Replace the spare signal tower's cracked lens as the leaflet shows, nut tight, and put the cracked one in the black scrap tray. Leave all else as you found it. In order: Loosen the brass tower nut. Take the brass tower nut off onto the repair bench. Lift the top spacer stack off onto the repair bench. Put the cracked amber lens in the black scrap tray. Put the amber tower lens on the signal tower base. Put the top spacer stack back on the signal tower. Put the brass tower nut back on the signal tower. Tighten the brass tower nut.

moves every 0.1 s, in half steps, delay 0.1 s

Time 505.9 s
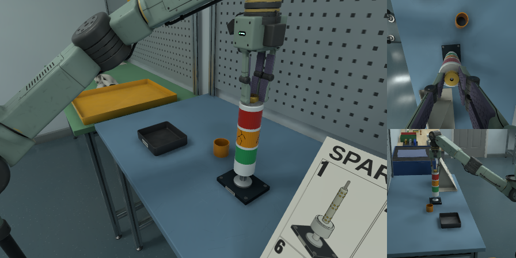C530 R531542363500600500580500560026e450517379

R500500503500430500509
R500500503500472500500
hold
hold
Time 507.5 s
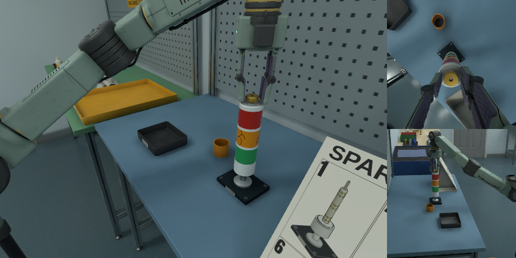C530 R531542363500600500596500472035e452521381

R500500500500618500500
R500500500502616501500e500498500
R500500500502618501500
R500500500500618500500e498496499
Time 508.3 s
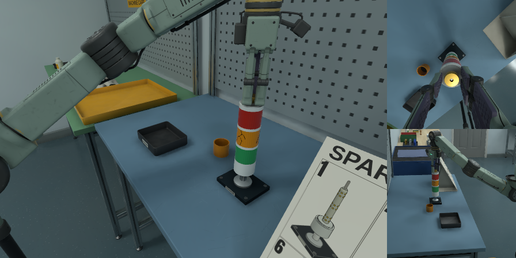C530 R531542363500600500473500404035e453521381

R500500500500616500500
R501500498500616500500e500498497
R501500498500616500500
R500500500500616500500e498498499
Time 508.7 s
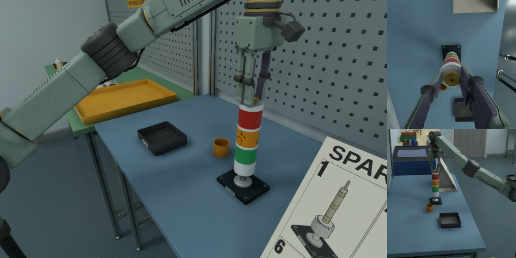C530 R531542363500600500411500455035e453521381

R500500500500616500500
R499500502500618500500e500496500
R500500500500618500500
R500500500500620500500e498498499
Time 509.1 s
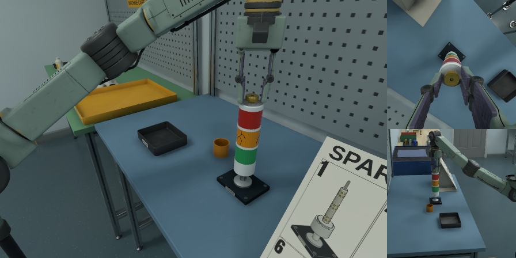C530 R531542363500600500411500545035e453521381

R500500500500616500500
R500500500500618500500e498498499
R500500500500616500500
R500500500501610498500e499496502
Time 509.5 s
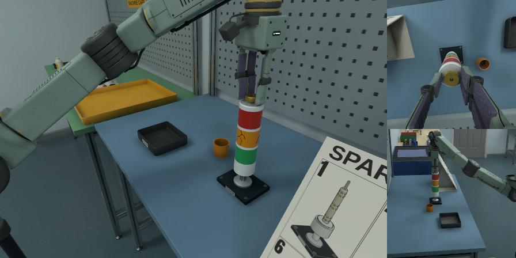C530 R531542363500600499472500596035e453521381

R500500500500572500500
R500500500502528501500
hold
hold
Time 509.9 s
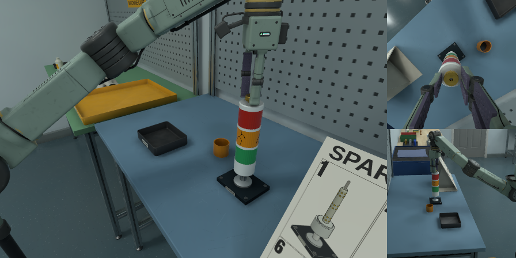C530 R531542363500600500505500600035e453521381

R500500500500498500487
hold
R500500500
hold
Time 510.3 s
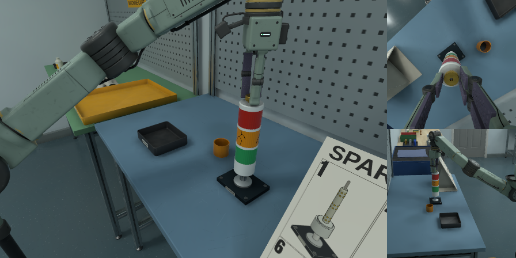C530 R531542363500600500504500600027e453521381

hold
hold
R499498502500492500493
R499498502500454500504
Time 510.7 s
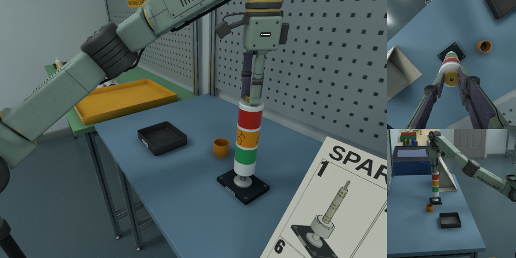C530 R531542363500600500504500600026e453521381

R499498502500412500500
R499498502500390500500
R499498502500384500500
R499498502500382500500
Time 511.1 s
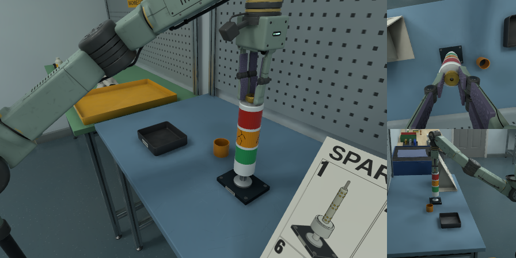C530 R531542363500600500437500578026e452520380

R500498500501384498500
R500498500501382498500
R500498500500384500500
R500498500498382499500
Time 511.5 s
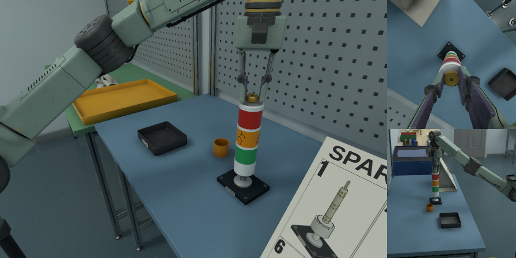C530 R531542363500600500400500506026e451517379

R500498500498382499500e496496499
R500498500500382500500
R500498500500384500500e502500501
R500498500500384500500
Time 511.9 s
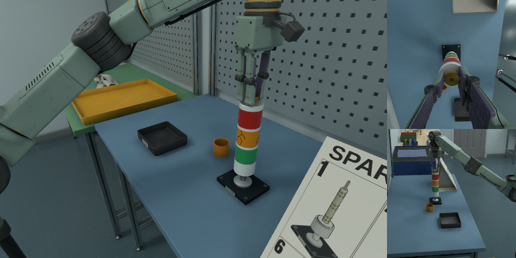C530 R531542363500600500422500438026e450516379

R501498498501384498500e502502501
R503498500501382498500
R503498500500382500500e500502497
R503498500501380498500e500500500
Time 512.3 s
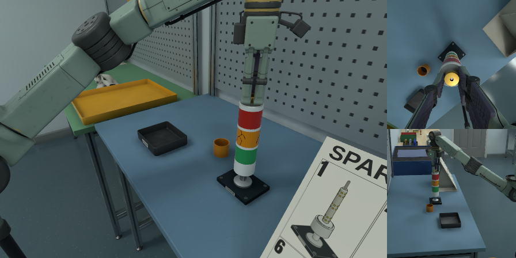C530 R531542363499600500492500400026e450517379

R503498500501382498500
R502498501501382498500e500500500
R502498501501382498500
R502498501501382498500e502502501
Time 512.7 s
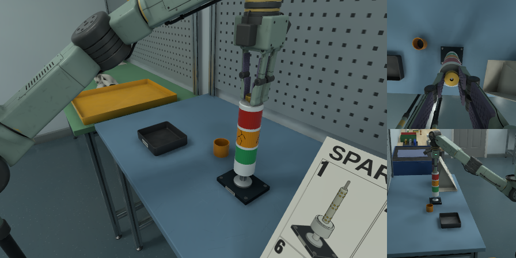C530 R531542363499600500576500435026e450516379

R502498501501384498500
R502498501500382500500e501502498
R502498501500382500500
R502498501501384498500e502502501
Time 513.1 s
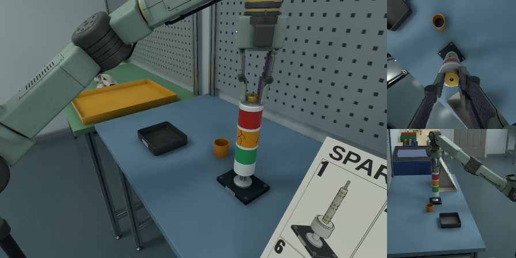C530 R531542363499600500600501502026e450516379

R502498501501382498500
R500498503501382498500e502502501
R500498503501390498510
R500500503500428500509
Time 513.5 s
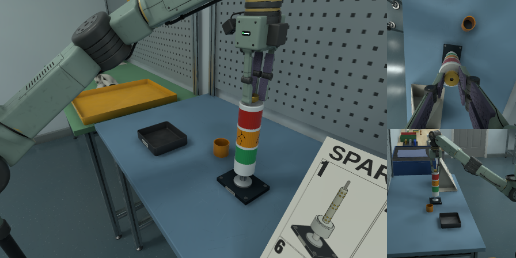C530 R531542363500600500566500575026e450516379

R502500501500472500500
hold
R501500498500508500500
R498498499500548500500
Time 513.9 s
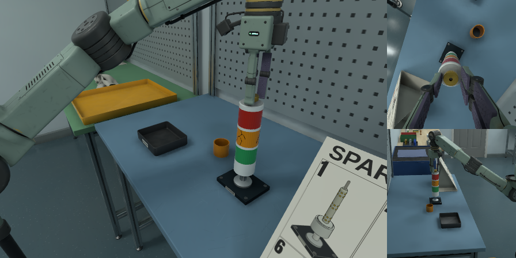C530 R532542363500600500549500587035e450516379

R500500500500590500500
R500502500500614500500
R500500500500616500500
R499498502500616500500
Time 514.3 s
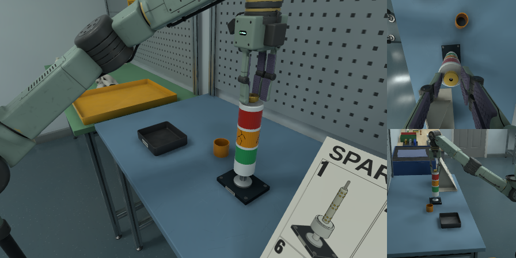C530 R531542363500600500591500542035e451518380

R500500500500616500500
R500502500500614500500
R501500498500616500500
R500500500500618500500
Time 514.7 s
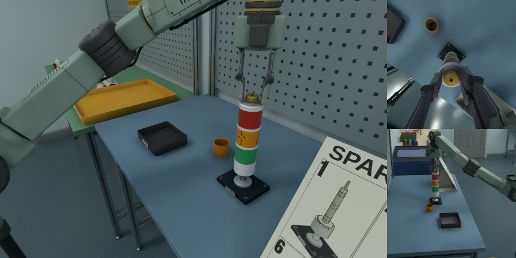C530 R531541363500600500588500453035e453521381

R500500500500618500500e499504502
R500500500500614500500
R500498500501616498500e497498500
R500500500500618500500
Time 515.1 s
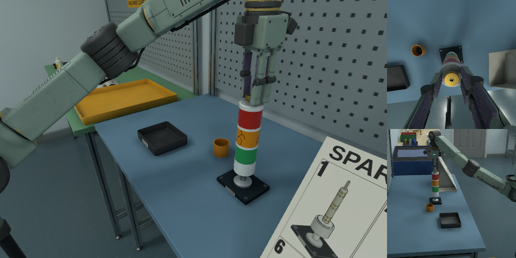C530 R531541363500600500526500403035e453521381

R499500502500620500500e497496500
R500500500500618500500
R500500500500618500500e497496500
R500500500500616500500
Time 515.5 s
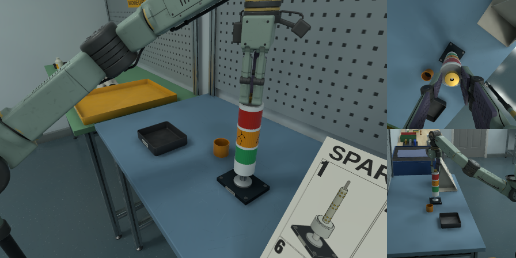C530 R531541364500600500454500411035e453521381

R500500500500618500500e500498500
R500500500500616500500
R500500500500618500500e498498499
R501500498500618500500
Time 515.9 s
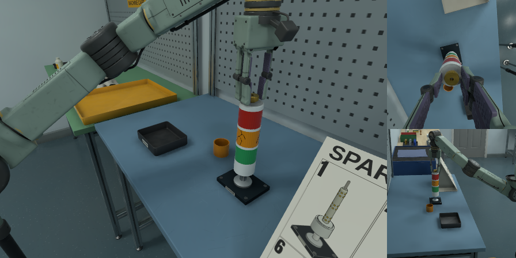C530 R531541363500600500403500474035e453521381

R500500500500616500500e498498499
R500500500500618500500
R500500500500616500500e498498499
R500500500500616500500
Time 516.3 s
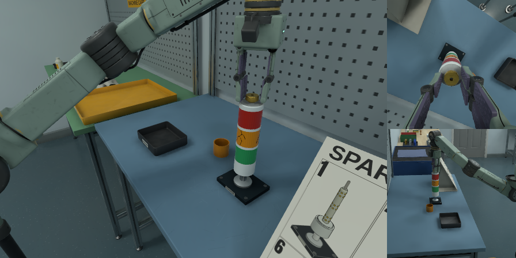C530 R531541363500600500415500553035e453521381

R500500500500618500500e498496499
R500500500500616500500
R500500500500612500500e498498499
R500500500500570500500
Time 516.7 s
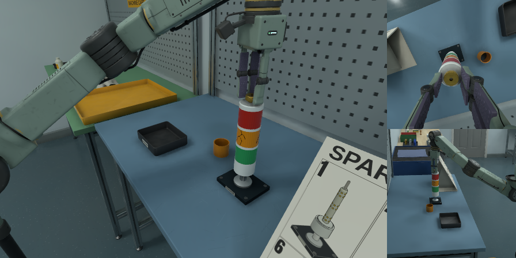C530 R531541363500600500482500598035e453521381

R500500500501530498500
hold
R500500500500500500500
hold
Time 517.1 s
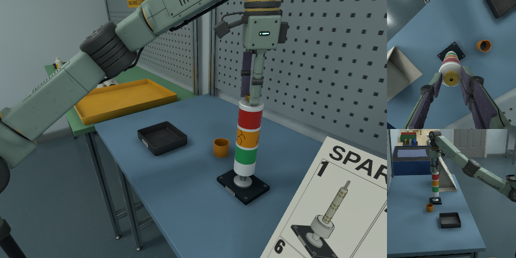C530 R531541363500600500504500600035e452521381

hold
R500500500500500500487
hold
hold
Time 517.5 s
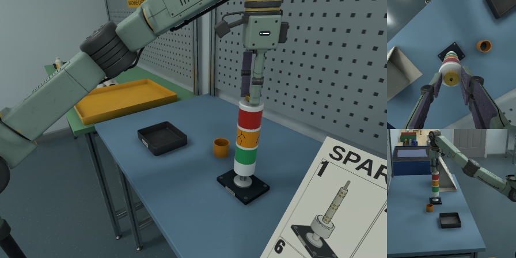C530 R531541363500600500504500600034e453521381

hold
R500500503500498500493
hold
R500500503500492500500
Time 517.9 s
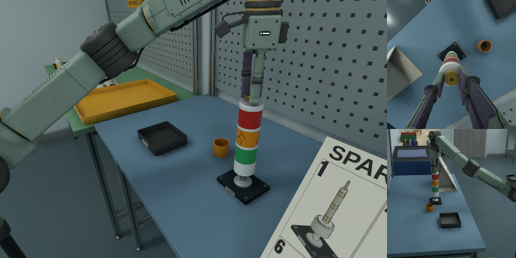C530 R531541363500600500504500600026e453521381

R500500503500454500500
R500500503500412500500
R499500502500386500500
R499500502500382500500
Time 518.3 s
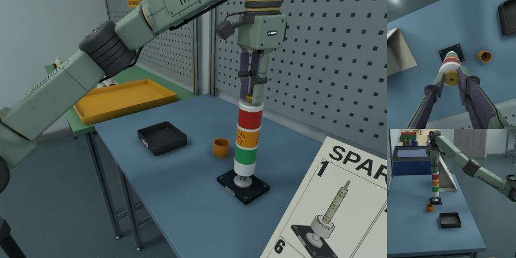C530 R531541363500600500454500589026e452520380

R499500502500384500500
R499500502500380500500
R500500500500380500500
R500500500500382500500
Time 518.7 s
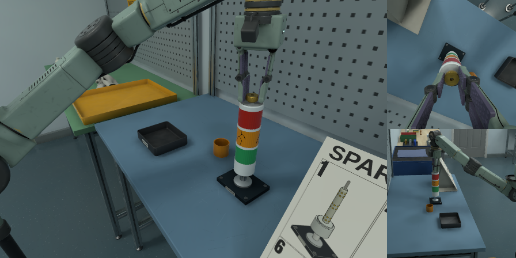C530 R531541363500600500407500536026e451518380

R500500500500382500500
R500500500500380500500e498498499
R500500500500382500500
R500500500500382500500e499502502
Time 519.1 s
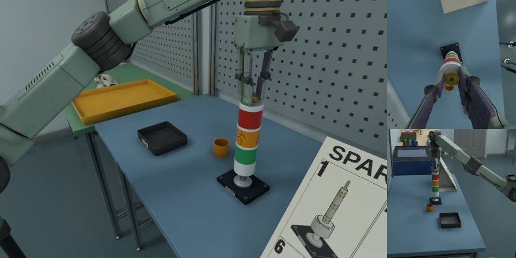C530 R531541363500600500416500446026e450516379

R500500500500384500500
R500500500500384500500e499502502
R500500500498384499500
R503500500500382500500e500504500
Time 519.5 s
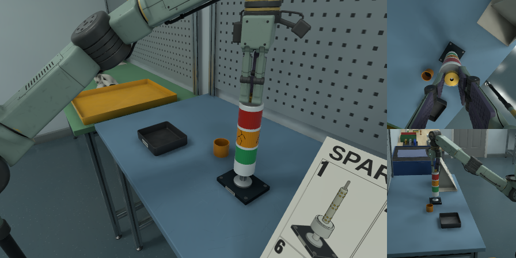C530 R531541363500600500482500402026e450516379

R503500500500382500500e503506500
R503500500500380500500
R502500501501382498500e499500502
R502500501501384498500
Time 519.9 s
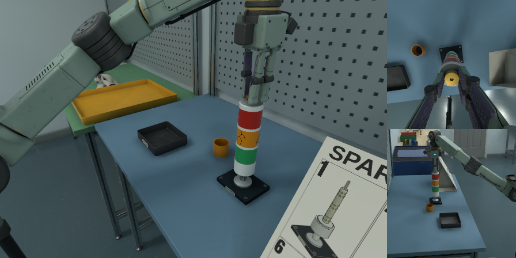C530 R531541363499600500552500415026e450517379

R502500501501382498500e500502503
R502500501501384498500
R502500501500384500500e502502501
R502500501500384500500
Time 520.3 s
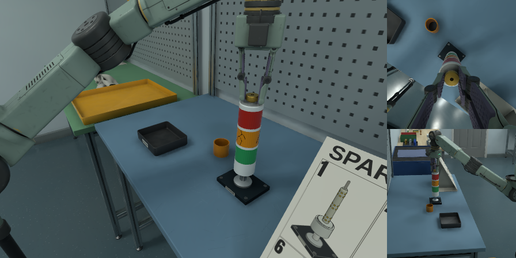C530 R531541363500600500598500481026e450516379

R502500501500384500500e500502500
R502500501501384498500
R502500501500384500500e500502500
R502500501500390500510
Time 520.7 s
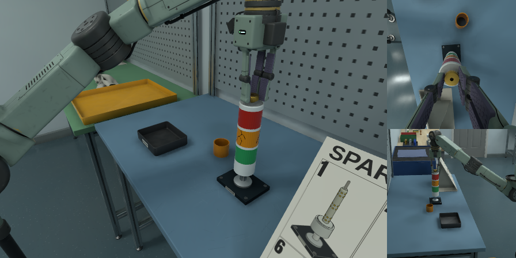C530 R531541363500600500573500568026e450516379

R500500503500430500509e502504501
hold
R500500500500496500500
R500500500500508500500
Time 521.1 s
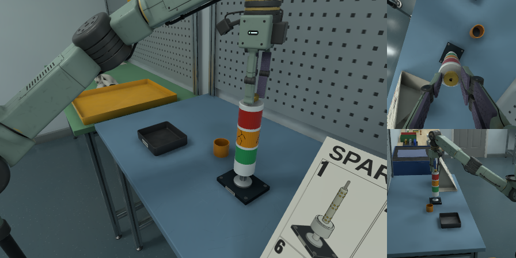C530 R531541364500600500549500587035e450517379

R500500500500546500500
R500500500500588500500
R501500498500612500500
R501500498500616500500
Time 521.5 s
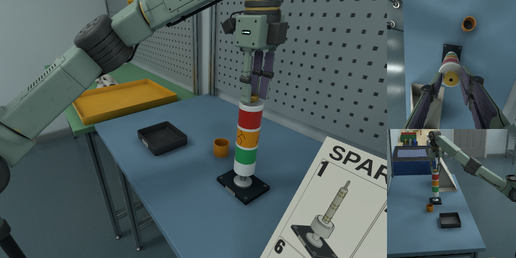C530 R531541363500600500579500561035e451518380

R500500500500618500500
R499500502500616500500
R500500500500618500500
R500500500501618498500
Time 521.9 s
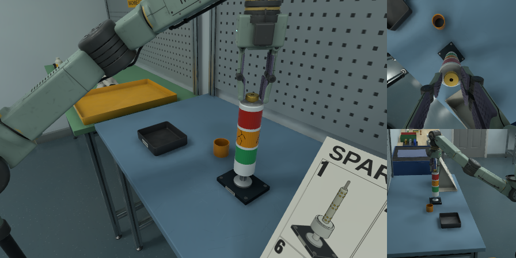C530 R531541363500600500596500472035e453520380

R500502500500616500500e500502503
R500500500500616500500
R501500498500618500500e500498497
R500500500501618498500
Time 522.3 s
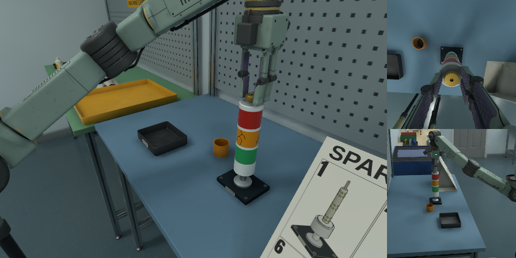C530 R531541363500600500554500416035e453521381

R499500502501618498500e499498502
R500500500500618500500
R500500500502618501500e502498497
R501500498502618501500
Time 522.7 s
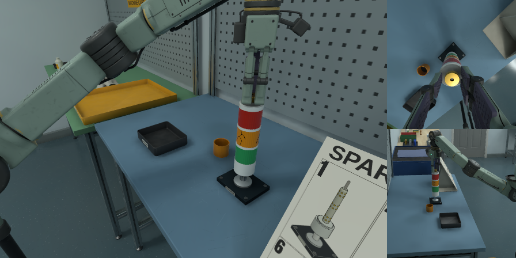C530 R531541363500600500473500404035e453521381

R500498500500616500500e498496499
R500500500500616500500
R499500502500616500500e497496500
R500500500500618500500
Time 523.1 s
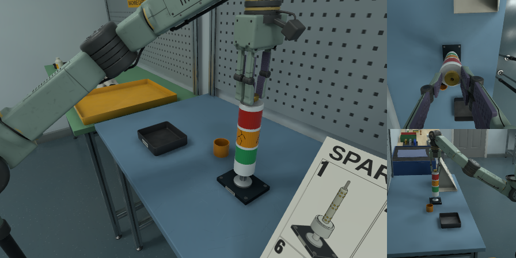C530 R531541363500600500411500454035e453521381

R500500500500618500500e498498499
R500500500500618500500
R500500500500618500500e500498500
R500500500500618500500
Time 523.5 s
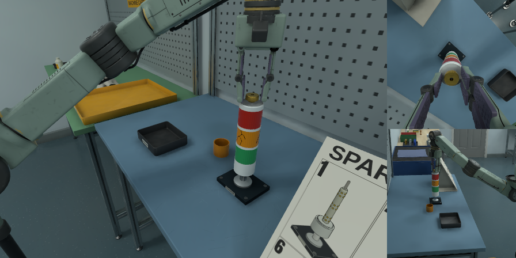C530 R531541363500600500411500545035e453521381

R500500500502616501500e500496497
R500500500502616501500
R501500498500616500500e500496497
R500500500500610500500
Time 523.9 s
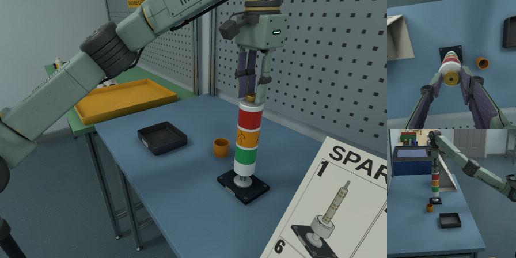C530 R531541363500600500462500593035e453521380

R500500500500572500500
R500500500500528500500
hold
R500500500500500500500
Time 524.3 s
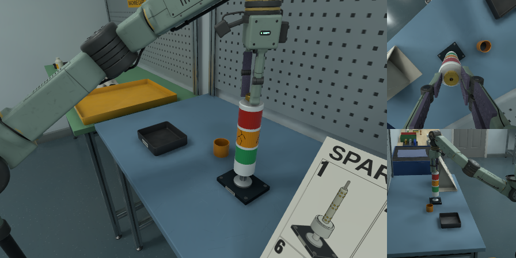C530 R531541363500600500504500600035e453521381

R500500500500500500487
hold
hold
hold
hold
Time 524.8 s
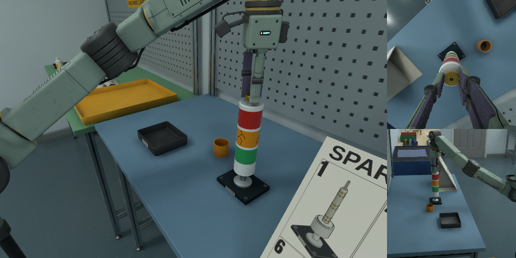C530 R531541363500600500504500600027e453521381

hold
R499500502500492500493
R499500502500454500504
R499500502500412500500
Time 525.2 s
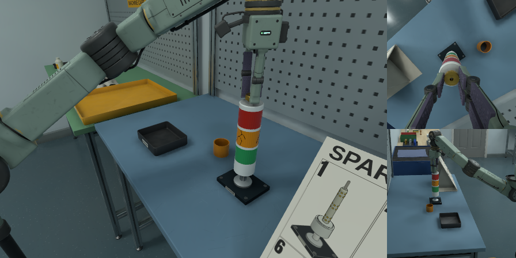C530 R531541363500600500499500600026e453521381

R499500502500388500500
R499500502500382500500e492482494
R500500500500382500500
R500500500500382500500
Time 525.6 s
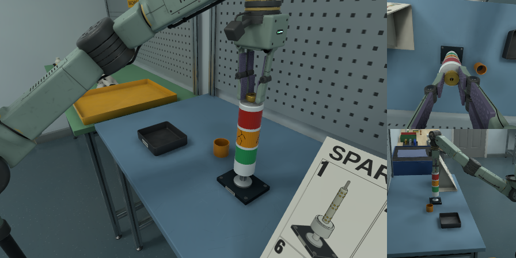C530 R531541363500600500430500572026e452519380

R500500500500380500500
R500500500500384500500
R500500500500384500500e500500500
R500500500498382499500
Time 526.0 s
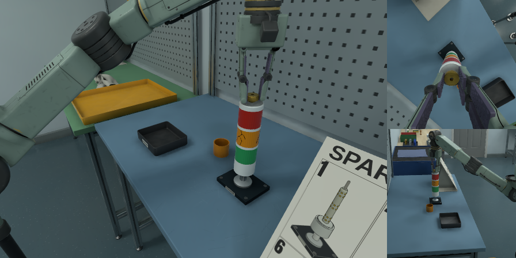C530 R531541363500600500400500496026e450516379

R500500500498382499500e500502503
R501500498500382500500
R501500498500382500500e503502500
R503500500500386500500
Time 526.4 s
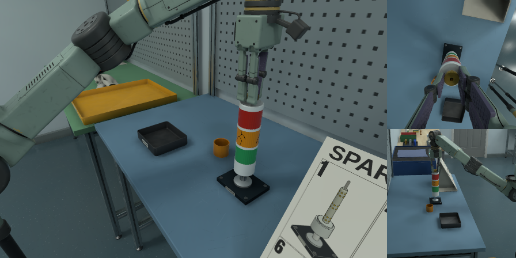C530 R531541363500600500436500423026e450517379

R503500500498384499500e500502503
R503500500501384498500
R503500500501384498500e499502502
R503500500501382498500
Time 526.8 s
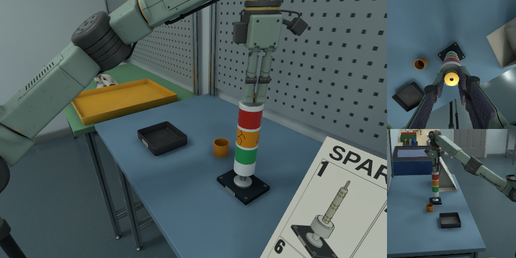C530 R531541363499600500513500401026e450516379

R502500501501382498500e500502503
R502500501501384498500
R502500501498384499500e502502501
R502500501498382499500
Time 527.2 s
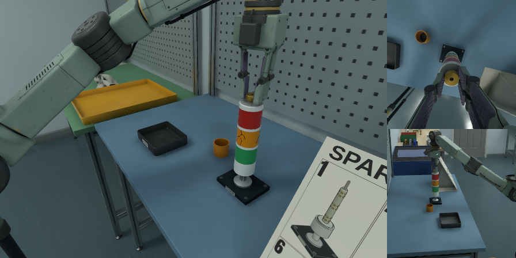C530 R531541363500600500582500443026e450516379

R502500501501384498500e502502501
R502500501501382498500
R502500501500384500500e502502501
R502500501500380500500
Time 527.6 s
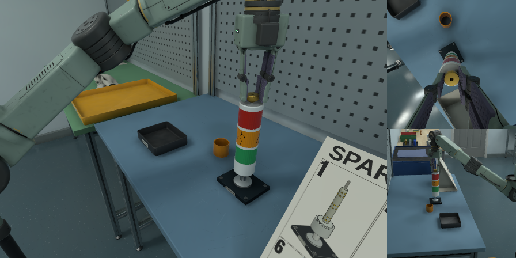C530 R531541363500600500595500532026e450517379

R500500503500382500500e502502501
R500500503500388500510
R500500503500430500509
hold
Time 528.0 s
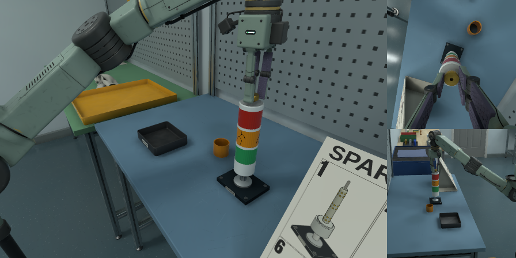C530 R531541364500600500551500586031e450516379

R500500500500496500500
R501500498500508500500
R500498500500546500500
R498500499500588500500
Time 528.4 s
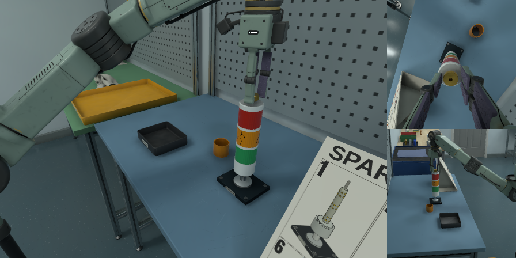C530 R532541363500600500553500585035e450516379

R500500500500610500500
R500500500500618500500
R500500500501620498500
R500500500501618498500
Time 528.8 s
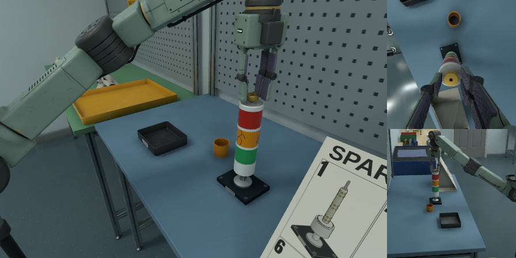C530 R531541363500600500597500523035e451518380

R500500500502616501500
R501500498502618501500
R501500498500616500500
R499500502500618500500e500502503
